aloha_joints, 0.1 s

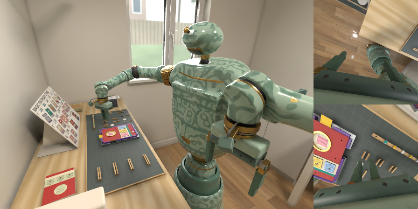R joints 81 82 -86 98 -121 91 -41, 425 -491 69, 0 1 -100, 50 -86 -1, 20. L joints 106 79 -77 135 153 -130 105, 336 319 250, -1 0 -100, -1 -100 0, 110. Torso joints 289. Base. Camera 651 453 555, -52 -76 -39, -83 56 1
[1.856, 1.372, -1.339, 2.353, 2.667, -2.264, 1.826, 1.00, 1.410, 1.426, -1.495, 1.710, -2.111, 1.591, -0.710, 0.18, 0.289, 0.000, 0.000, 0.000]

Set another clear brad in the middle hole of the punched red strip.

[1.856, 1.372, -1.340, 2.352, 2.667, -2.264, 1.826, 1.00, 1.417, 1.368, -1.477, 1.477, -2.088, 1.606, -0.818, 0.18, 0.289, 0.000, 0.000, 0.000]
